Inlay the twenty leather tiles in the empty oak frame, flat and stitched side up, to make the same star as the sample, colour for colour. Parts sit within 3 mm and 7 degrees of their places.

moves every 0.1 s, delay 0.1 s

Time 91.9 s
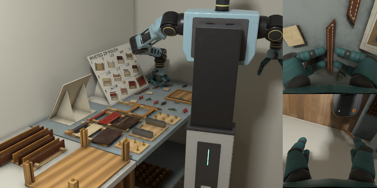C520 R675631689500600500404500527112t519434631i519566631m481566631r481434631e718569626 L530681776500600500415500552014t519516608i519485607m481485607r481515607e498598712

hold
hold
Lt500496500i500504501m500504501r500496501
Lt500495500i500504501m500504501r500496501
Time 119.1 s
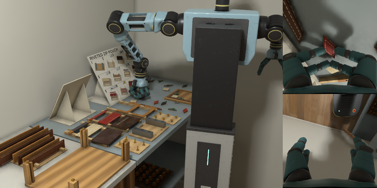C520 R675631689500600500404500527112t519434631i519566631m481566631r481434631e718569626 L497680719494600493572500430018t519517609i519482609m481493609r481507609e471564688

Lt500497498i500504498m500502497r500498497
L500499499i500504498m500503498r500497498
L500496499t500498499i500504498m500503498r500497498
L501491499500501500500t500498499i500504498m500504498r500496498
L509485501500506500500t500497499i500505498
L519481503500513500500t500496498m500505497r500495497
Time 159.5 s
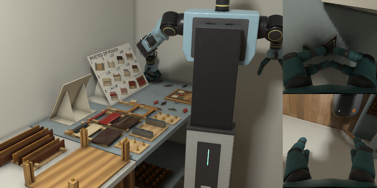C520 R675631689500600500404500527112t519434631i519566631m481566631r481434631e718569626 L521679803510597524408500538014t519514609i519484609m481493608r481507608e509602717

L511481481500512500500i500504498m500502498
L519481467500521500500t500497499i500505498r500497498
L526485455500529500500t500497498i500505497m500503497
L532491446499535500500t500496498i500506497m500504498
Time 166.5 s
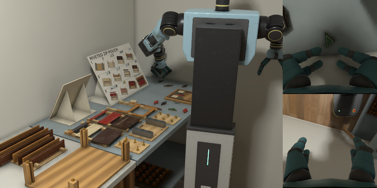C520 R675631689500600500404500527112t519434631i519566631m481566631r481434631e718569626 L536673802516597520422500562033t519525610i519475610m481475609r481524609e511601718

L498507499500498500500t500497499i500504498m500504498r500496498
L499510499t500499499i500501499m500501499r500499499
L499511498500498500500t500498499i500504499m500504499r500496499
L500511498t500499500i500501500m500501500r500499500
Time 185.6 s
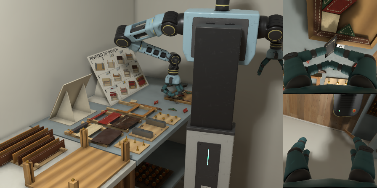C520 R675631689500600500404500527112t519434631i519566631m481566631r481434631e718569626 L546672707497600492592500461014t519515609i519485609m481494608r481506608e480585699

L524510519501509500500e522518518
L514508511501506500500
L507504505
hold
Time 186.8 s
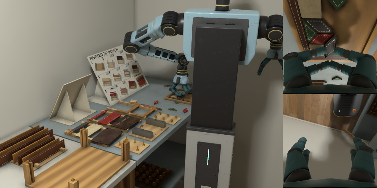C520 R675631689500600500404500527112t519434631i519566631m481566631r481434631e718569626 L557675716495600492586500449014t519515609i519485609m481494608r481506608e489594706

L499500500
L498501500
L498502500
L499503499
L499503499
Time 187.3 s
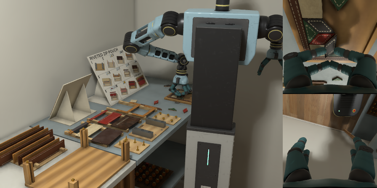C520 R675631689500600500404500527112t519434631i519566631m481566631r481434631e718569626 L556676716495600492586500449014t519515609i519485609m481494608r481506608e489593706

L499504499
L498504498
L498505498500501500500
hold
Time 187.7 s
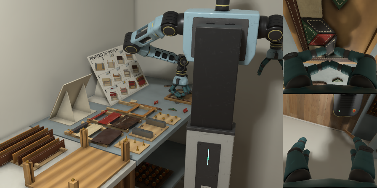C520 R675631689500600500404500527112t519434631i519566631m481566631r481434631e718569626 L556677716495600492586500449014t519515609i519485609m481494608r481506608e489594706

L498502499
hold
hold
hold
L500499499t500497498i500505497m500503498r500496498
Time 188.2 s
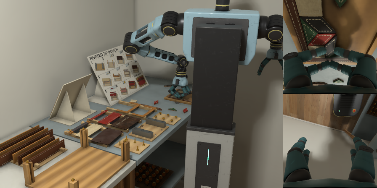C520 R675631689500600500404500527112t519434631i519566631m481566631r481434631e718569626 L556678715495600492585500448014t519515609i519485609m481494608r481506608e489594706

Lt500499499i500502499m500501499r500499499
L500498499t500501500i500499500m500499500r500501500
L500497499t500504500i500496500m500497500r500503500
L499494499t500506500i500494500m500495500r500505500
L498491499t500509502i500490501m500484501r500517501
L490488494500496500500t500506501i500493501m500485501
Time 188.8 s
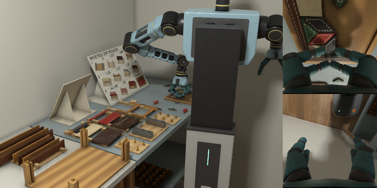C520 R675631689500600500404500527112t519434631i519566631m481566631r481434631e718569626 L556677715495600492585500448020t519519609i519483609m481491608r481508608e489594706

L480487488500491500500m500487501
L465490480500485500500i500498500
L453495474500480500500r500503500
L443499468500476500500
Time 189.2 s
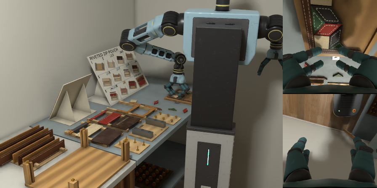C520 R675631689500600500404500527112t519434631i519566631m481566631r481434631e718569626 L550673712496600492590500456032t519524610i519476610m481476609r481523609e483588702

L439500465500473500500
L443501468499475500500
L453501473499480500500
L467503482499486500500
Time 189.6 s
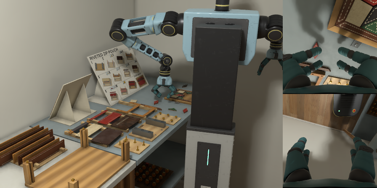C520 R675631689500600500404500527112t519434631i519566631m481566631r481434631e718569626 L529673701499600492599500486033t519524610i519475609m481475610r481525610e471569689

L480503488500491500500
L490503494
hold
hold
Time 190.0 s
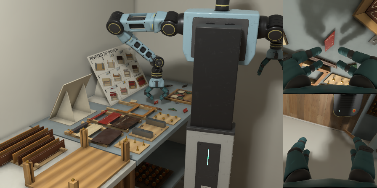C520 R675631689500600500404500527112t519434631i519566631m481566631r481434631e718569626 L522674697500600491600500496033t519524610i519475609m481475610r481525610e471565687

hold
L500500499
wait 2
L500503500t500499499i500502499m500502499r500498499
L501507501t500497498i500505498m500505498r500495498
L501511501500501500500t500499499i500501499m500501499r500499499
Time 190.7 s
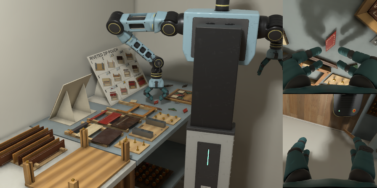C520 R675631689500600500404500527112t519434631i519566631m481566631r481434631e718569626 L522675697500600491600500497032t519524609i519475609m481475609r481525609e471565688

L500512501t500497499i500504498m500504498r500496498
L500511500t500500501i500501500m500501500r500499500
L500509500t500498499i500504499m500504499r500496499
L500506499t500500501i500499501m500499501r500501501
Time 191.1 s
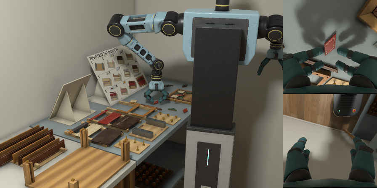C520 R675631689500600500404500527112t519434631i519566631m481566631r481434631e718569626 L522678698500600491600500496026t519522608i519479608m481479608r481521608e471568689

L500504499
hold
Li500499501m500499501r500501501
hold
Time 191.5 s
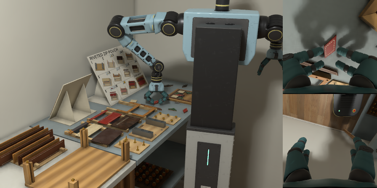C520 R675631689500600500404500527112t519434631i519566631m481566631r481434631e718569626 L522680698500600491600500496027t519522609i519479608m481479608r481521608e471570689

hold
Lt500495500i500505500m500505500r500495500
hold
Lt500495500i500505500m500505500r500495500
Lt500495500i500505500m500505500r500495500
Lt500495500i500502500m500505500r500495500
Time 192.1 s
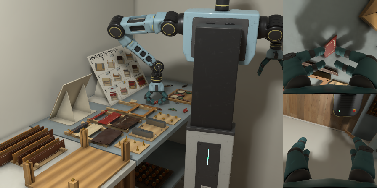C520 R675631689500600500404500527112t519434631i519566631m481566631r481434631e718569626 L522680698500600491600500496018t519517609i519482609m481482609r481518609e472570689

Lt500501500i500499500m500505500r500495500
Lt500502500m500505500r500495500
Lm500505500r500495500
Lm500505500r500495500
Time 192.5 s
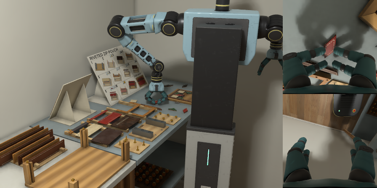C520 R675631689500600500404500527112t519434631i519566631m481566631r481434631e718569626 L522680698500600491600500496017t519516609i519483609m481488609r481512609e472570689

Lm500505500r500495500
Lm500505500r500495500
Lt500499499i500501499m500501499r500499499
Lt500497498i500504498m500502497r500498497
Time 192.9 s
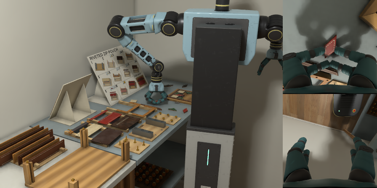C520 R675631689500600500404500527112t519434631i519566631m481566631r481434631e718569626 L522680698500600491600500496018t519517609i519482609m481493609r481507609e472570689

hold
L499498499t500497499i500504499m500503498r500497498
L500494499m500503498r500497498
L504488502500499500500t500497499i500504498
L511483507500498500500i500505497m500504497r500496497
L522480514500496500500t500496498i500506496m500505497r500495497
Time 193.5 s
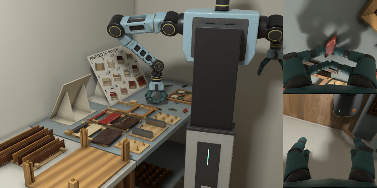C520 R675631689500600500404500527112t519434631i519566631m481566631r481434631e718569626 L522679698500600491600500496014t519515608i519484608m481494608r481506608e471569689

L533481521500494500500
L542485526500492500500
L549491531500491500500
L552496534500491500500
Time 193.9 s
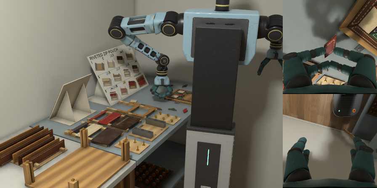C520 R675631689500600500404500527112t519434631i519566631m481566631r481434631e718569626 L534672706500600491600500504014t519515608i519484608m481494608r481506608e474576694

L554498535500491500500
L555499535500490500500e534540533
L555499535501490500500
L551502532501491500500
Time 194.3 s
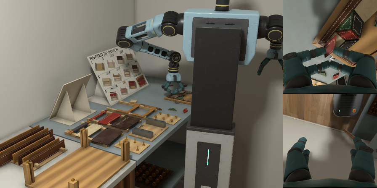C520 R675631689500600500404500527112t519434631i519566631m481566631r481434631e718569626 L550672716501600490599500513014t519515608i519484608m481494608r481506608e482587701

L543508527501492499500
L532511520501494499500
L520510513
L511506507501498500500
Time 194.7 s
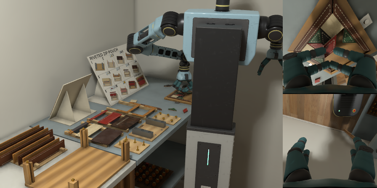C520 R675631689500600500404500527112t519434631i519566631m481566631r481434631e718569626 L565674726502600491597500523014t519515608i519484608m481494608r481506608e494597710

hold
L501501500
hold
hold
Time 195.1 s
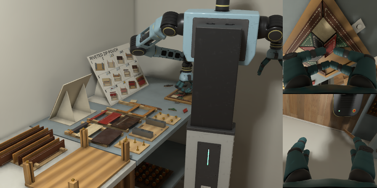C520 R675631689500600500404500527112t519434631i519566631m481566631r481434631e718569626 L568675728502600491597500525014t519515608i519484608m481494608r481506608e497599711

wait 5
L500501500
L500503500500499499500
L500505500
L499505500500500500500
